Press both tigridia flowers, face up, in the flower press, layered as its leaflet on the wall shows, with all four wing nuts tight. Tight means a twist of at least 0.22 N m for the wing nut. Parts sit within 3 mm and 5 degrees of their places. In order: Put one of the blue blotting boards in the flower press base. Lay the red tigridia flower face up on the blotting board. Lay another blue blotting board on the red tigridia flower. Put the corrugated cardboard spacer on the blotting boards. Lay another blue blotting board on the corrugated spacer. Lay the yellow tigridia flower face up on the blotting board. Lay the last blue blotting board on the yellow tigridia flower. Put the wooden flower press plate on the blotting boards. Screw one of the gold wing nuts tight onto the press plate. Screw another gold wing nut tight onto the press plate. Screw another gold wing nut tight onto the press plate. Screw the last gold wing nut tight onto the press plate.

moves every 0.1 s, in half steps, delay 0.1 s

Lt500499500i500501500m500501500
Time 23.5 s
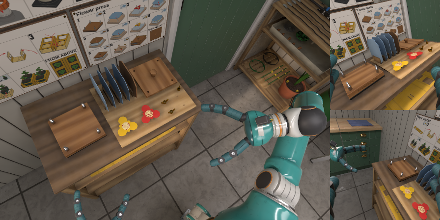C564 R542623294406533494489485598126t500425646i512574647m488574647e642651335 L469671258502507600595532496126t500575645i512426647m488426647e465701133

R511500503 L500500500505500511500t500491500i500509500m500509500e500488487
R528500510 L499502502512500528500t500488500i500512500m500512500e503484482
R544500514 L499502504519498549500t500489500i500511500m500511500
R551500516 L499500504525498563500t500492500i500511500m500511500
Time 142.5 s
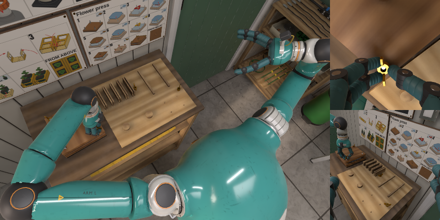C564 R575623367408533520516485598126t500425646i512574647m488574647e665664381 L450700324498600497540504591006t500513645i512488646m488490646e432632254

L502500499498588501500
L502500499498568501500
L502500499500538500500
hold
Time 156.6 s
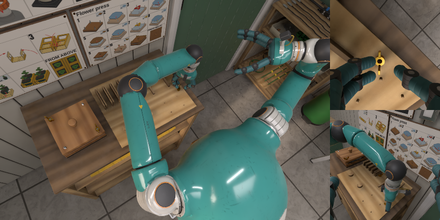C564 R575623367408533520516485598126t500425646i512574647m488574647e665664381 L539710386497600501595503470025t500521645i512479647m488480647e487641336

L497526503
L500516500
hold
hold
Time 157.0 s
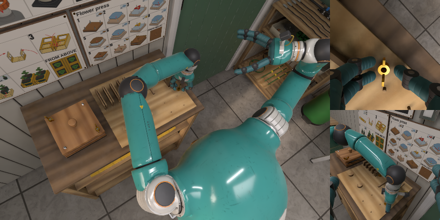C564 R575623367408533520516485598126t500425646i512574647m488574647e665664381 L538715386496600500595504470024t500521645i512479647m488480647e487643336

Lt500496500i500505500m500504500
Lt500495500i500506500m500505500
Li500506500m500505500
Lt500495500i500506500m500505500
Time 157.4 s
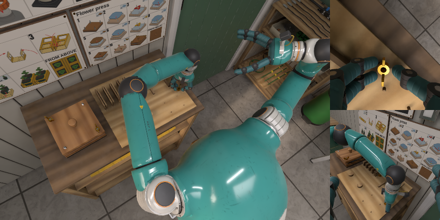C564 R575623367408533520516485598126t500425646i512574647m488574647e665664381 L538715386496600500595504470016t500517645i512484647m488484647e487643336

Lt500495500i500506500m500505500
Lt500495500i500506500m500505500
Lt500500501i500506500m500505500
Lt500498499i500503499m500502499
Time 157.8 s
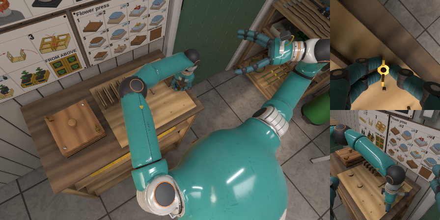C564 R575623367408533520516485598126t500425646i512574647m488574647e665664381 L538715386496600500595504470009t500514646i512489648m488488647e487643336

Lt500493497i500505497m500504498
Lt500489495i500507496m500507497
Lt500488495i500507496m500507497
Li500508497m500508497
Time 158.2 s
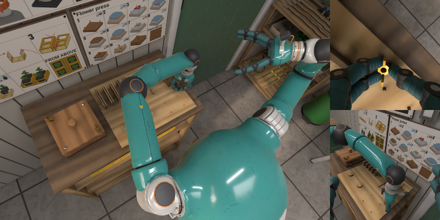C564 R575623367408533520516485598126t500425646i512574647m488574647e665664381 L538715386496600500595504470006t500513645i512490646m488488647e487643336

hold
hold
L500496500
L500482500
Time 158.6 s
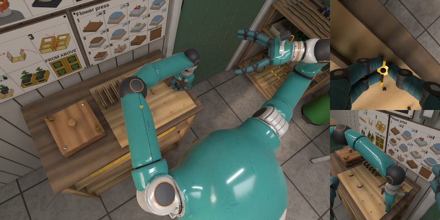C564 R575623367408533520516485598126t500425646i512574647m488574647e665664381 L538715386496600500595504470006t500512645i512490646m488488647e487643336

L498464501t500492497i500506498m500507497
L488450493502492499500t500493497i500505498m500506497
L473446481504482501500m500506498e471458481
L447450464508470500500e441448463
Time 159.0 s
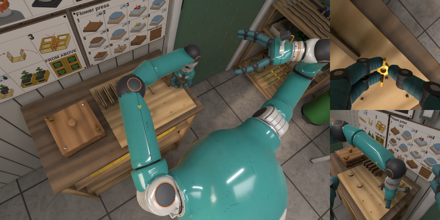C564 R575623367408533520516485598126t500425646i512574647m488574647e665664381 L535705384496600502597505477006t500513645i512490647m488488646e483637334

L423458446513460500500
L410466437516452499500
L410470435520446498500t500492497i500506498m500508497
L410476435524444495500t500490496i500507497
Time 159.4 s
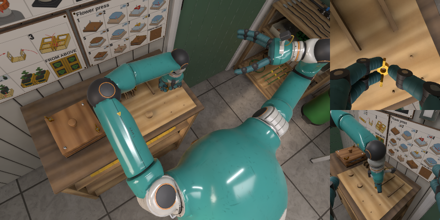C564 R575623367408533520516485598126t500425646i512574647m488574647e665664381 L517697371493599513599505513006t500513645i512490647m488488647e463626318

L409480433525440493500i500508497m500509496e418470401
L409482433522436489500e424476393
L410482435521436485500e431490389
L408484436516434483500e436504384
